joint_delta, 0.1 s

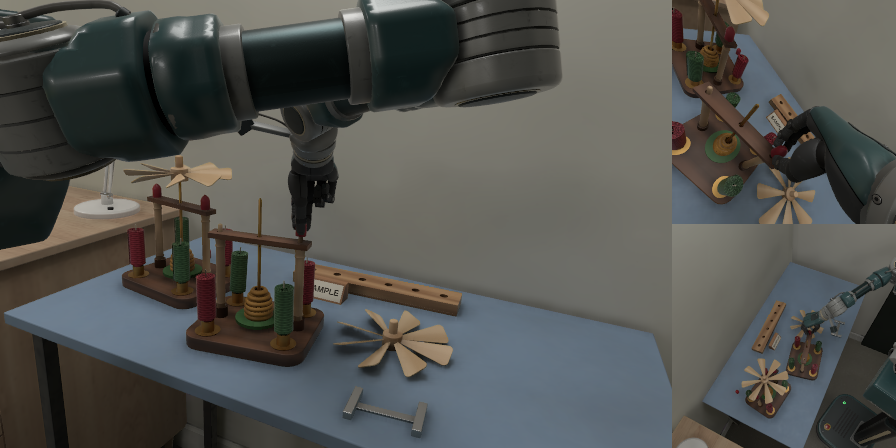R joints 109 51 -114 124 70 -46 44, 480 -54 1016, 0 1 -100, 77 64 0, 9, tips 15 33 124, 24 57 125, 6 58 125, -10 43 56, -22 41 51. Torso joints 720. Base. Camera -104 -580 1248, 76 59 -28, 62 -78 6

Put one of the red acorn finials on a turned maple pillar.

R492497499497490504504491t502521492i498490496m499488495r500500500l500500500 B500500500
